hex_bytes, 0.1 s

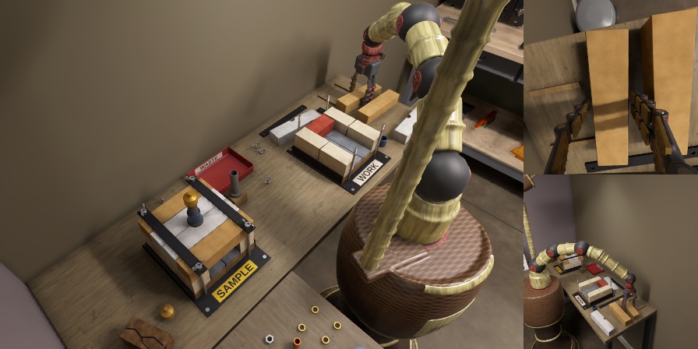R 433 943 1326, -1 100 0, 60 0 -80, 73. Base. Camera 981, 0 74 67, 100 0 0

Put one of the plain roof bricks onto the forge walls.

800800800800800800AA3800800800
